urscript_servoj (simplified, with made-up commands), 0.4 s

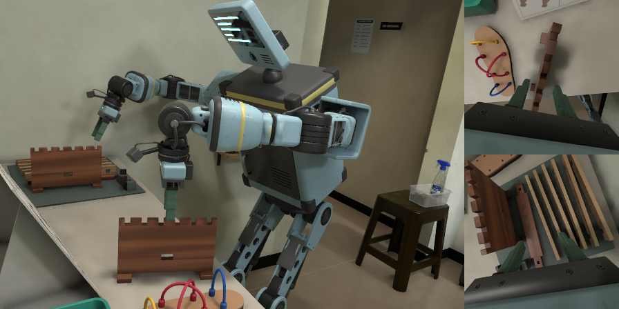R joints 69 89 -40 111 78 -71 41, 478 -516 161, 42 -6 -90, -30 -95 -8, 69. L joints 123 24 -95 61 97 -91 6, 638 198 173, 0 0 -100, -51 -86 0, 47. Torso joints 419. Base. Camera 1124 865 546, -68 -68 -27, -72 68 10
right: servoj([1.2007, 1.5594, -0.6993, 1.9289, 1.3617, -1.2456, 0.7190])
right: rq_move(95)
left: servoj([2.1423, 0.4148, -1.6631, 1.0616, 1.6949, -1.5954, 0.1081])
left: rq_move(146)
set_torso([0.419])
set_base([0.000, 0.000, 0.0000])

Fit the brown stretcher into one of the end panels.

right: servoj([1.4082, 1.3743, -0.9344, 1.8760, 1.1267, -1.2398, 0.7808])
left: servoj([2.1399, 0.4148, -1.6637, 1.0618, 1.6948, -1.5941, 0.1081])
